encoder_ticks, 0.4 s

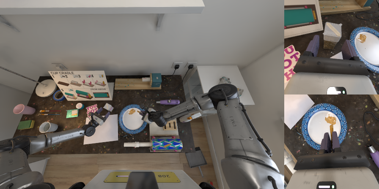R joints 69 25 -128 117 -2 -41 -102, 341 -3 152, 31 59 -75, 89 -45 2, 9. L joints 27 61 -98 96 -88 -44 -34, 368 309 84, 84 -44 -33, -46 -89 0, 66. Torso joints 581. Base. Head 0 69. Camera 216 0 864, 36 0 -93, 0 -100 0
2833,2335,589,3376,2030,1576,883,9,2359,2739,938,3140,1047,1547,1660,66,581,0,0,2048,2048,2830

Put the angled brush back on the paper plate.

2770,2263,589,3130,1938,1873,847,0,2359,2739,938,3140,1047,1547,1661,66,581,0,0,2048,2048,2830
